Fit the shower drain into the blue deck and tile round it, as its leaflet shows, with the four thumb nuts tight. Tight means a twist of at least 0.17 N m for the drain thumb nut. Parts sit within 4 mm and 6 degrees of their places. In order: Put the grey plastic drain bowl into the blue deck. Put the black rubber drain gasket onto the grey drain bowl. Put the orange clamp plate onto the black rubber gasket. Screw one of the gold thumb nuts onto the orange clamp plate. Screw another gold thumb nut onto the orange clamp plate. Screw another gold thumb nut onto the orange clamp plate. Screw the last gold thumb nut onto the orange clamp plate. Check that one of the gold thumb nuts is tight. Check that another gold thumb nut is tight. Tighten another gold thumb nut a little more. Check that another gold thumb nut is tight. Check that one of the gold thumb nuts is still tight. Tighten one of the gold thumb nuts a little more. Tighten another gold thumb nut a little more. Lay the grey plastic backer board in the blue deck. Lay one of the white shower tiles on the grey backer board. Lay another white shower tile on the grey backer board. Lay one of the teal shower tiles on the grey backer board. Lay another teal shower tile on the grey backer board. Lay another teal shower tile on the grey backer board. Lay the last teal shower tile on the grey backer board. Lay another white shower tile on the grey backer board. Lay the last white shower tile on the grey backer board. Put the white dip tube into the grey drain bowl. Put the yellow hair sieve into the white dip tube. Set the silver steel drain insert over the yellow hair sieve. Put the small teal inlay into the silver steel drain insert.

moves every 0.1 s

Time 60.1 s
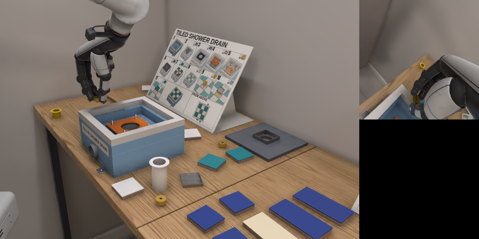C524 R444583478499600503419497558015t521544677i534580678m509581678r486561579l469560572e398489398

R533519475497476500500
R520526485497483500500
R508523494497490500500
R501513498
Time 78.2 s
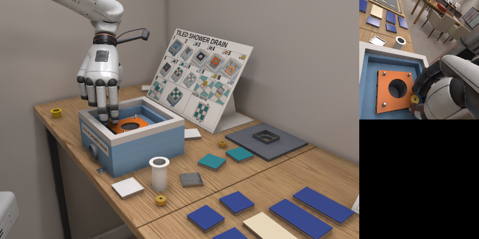C524 R453597472498600501511501401026t521544677i534590678m509592678r486559584l469558576e399495418

R499498500500443498500l501498504
R499498500500445499500i499500500r500499503l501498504
R499498500500444499500r499500503l501499504
R499498500500446498500
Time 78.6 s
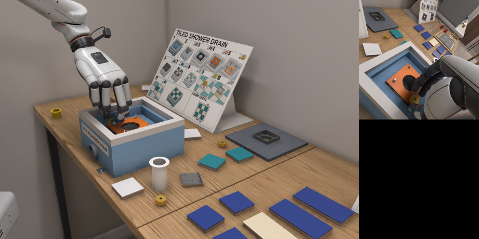C524 R453597472498600500581501442026t521543677i534590678m510590678r486558588l470555581e387487401

R498499499501447499500m499500500r500500503l500500503
R498499499501448499500r500500503
R499498499501451499500r500500503l500500502
R499498499502461499500r500500503
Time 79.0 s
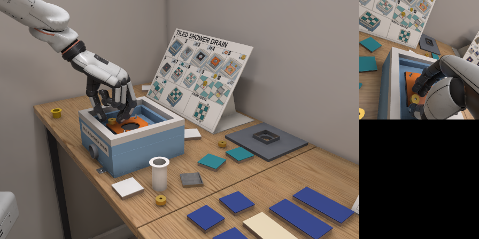C524 R452597472499600498599502516026t521543677i533590678m509590678r486558592l470555584e378485381

R499498499502474499500r500499502
R499499500502480499500
R500499500501481500500
R500499499501481500500
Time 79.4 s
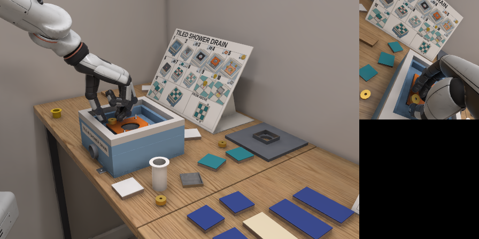C524 R452597472499600499587501549026t521543677i533590678m509590678r486557594l470555584e374486375

R500499499501481500500
R501499500501483500500
R501498500501485500500
R501499500501485500500
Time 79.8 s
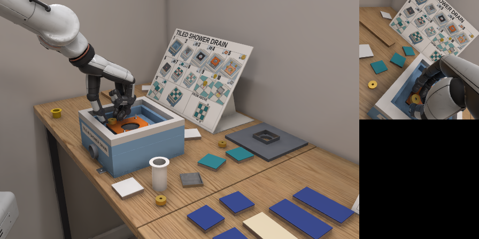C524 R452596472499600499571501571026t521543677i533590678m509590678r486557594l470555584e373486374

R501499499501485500500
R501500499501485500500
R500499500501485500500
R500499500500485500500
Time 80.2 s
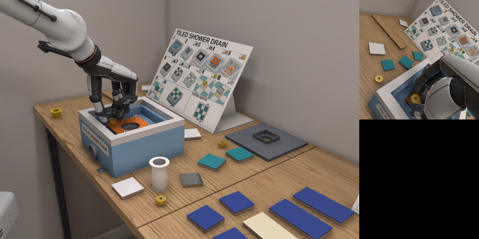C524 R452596472500600500553500585026t521543677i533590678m509590678r486557594l470555584e373486376

R500500500500483501500
R500500500500481501500
R500499500501479501500
R500500500501478501500
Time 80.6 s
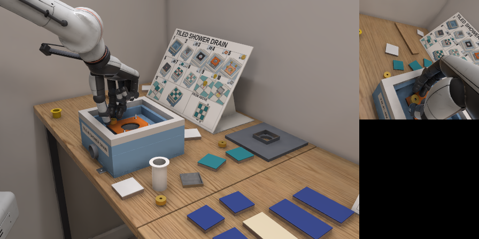C524 R452596472500600499527501596026t521543677i533590678m509590678r486557594l470555584e377485380

R501500500500478500500
R500500499500473500500
R499500499500465501500
R500501499499460501500
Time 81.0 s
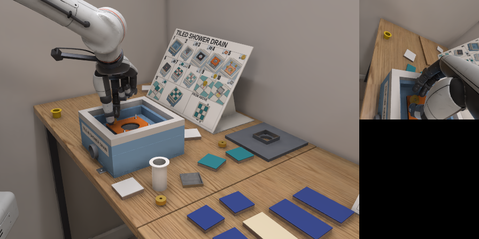C524 R452596472501600501484500599026t521543677i533590678m509590678r486557594l470555584e386485387

R501501500499455502500
R501501500499450502500
R501503499498447502500
R500506499498446501500t500502500i500498500m501500501
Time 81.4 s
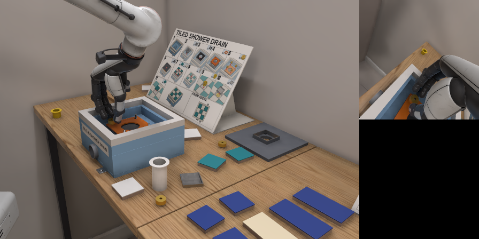C524 R453596472501600502422500562025t521543677i533590678m508587677r486557594l470555584e403490399

R500507500498464501500t500505500i500495500m501497501
R499505500497485501500
R499502499t500505500i500495500m500495500
Rt500501500i500499500m500499500
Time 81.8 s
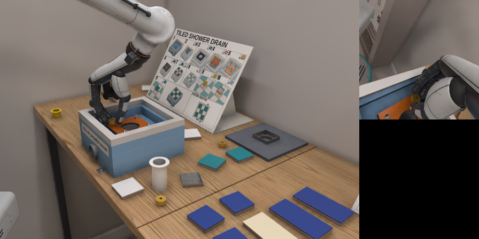C524 R453598472500600501406500534018t521546677i533586678m509585678r486557594l470555584e410494406

Rt501505499i500498499m500498499r500500499l501501499
Rt501509497i499497498m499496498r500500496l501501497
R499501499500502500500t501511496i499495498m499494497l501501496
R499501499500519500500t501510497r500500496l501501496
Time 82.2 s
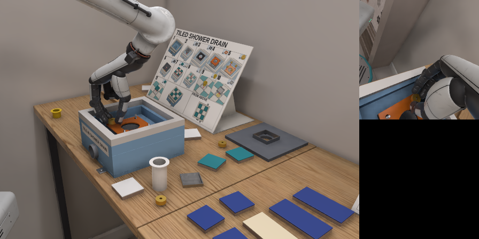C524 R453598472500600500406500535015t521548676i533584677m509584678r486557590l470556582e410494406

R498500499500541500500t501510497r500500496l501501496
R498500499500553500500r500500496
R498501500500557499500r500501496l500501497
R498501500499552499500r500501496l500501497
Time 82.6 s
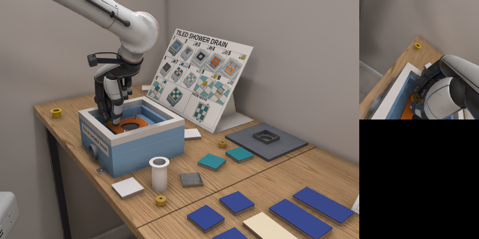C524 R453598472498600500451499587015t521548676i533584677m508584677r486557586l470557578e397488394

R498500499500546498500
R498500499501542498500r500501496l500501497
R498500499501533498500
R499500499500525498500
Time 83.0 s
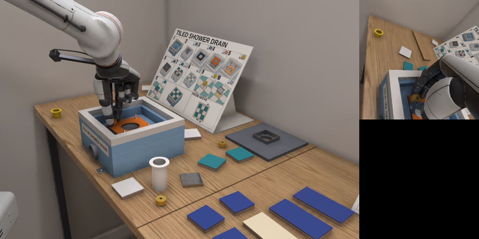C524 R452598472498600500510500600015t521548676i533584677m508584677r486558581l469558574e382485384

R499500500500522498500m500494498r499502498l500501498
R499500500500521498500
R499500499500521499500
R499500500500519499500
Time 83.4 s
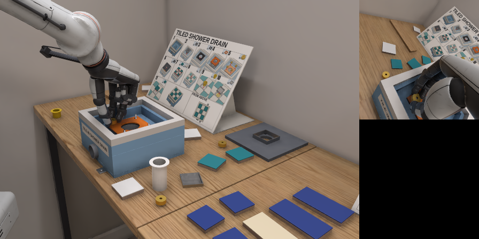C524 R452598472499600500541501591014t521549676i533584677m508584678r486560580l469559572e375485379

R499500500500516499500
R499500500500515499500
R499500500500514499500
R499500500500514500500
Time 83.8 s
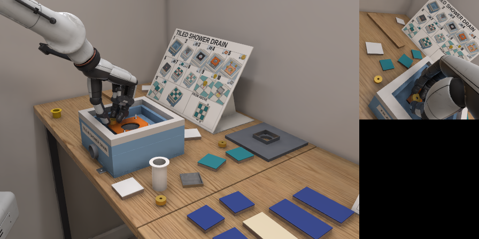C524 R452598472499600500561500579015t521549676i533584677m508584678r486560580l469559572e373486376

R499500500500514500500
R499500500500514500500
R499500500499515500500
R499500500499516500500
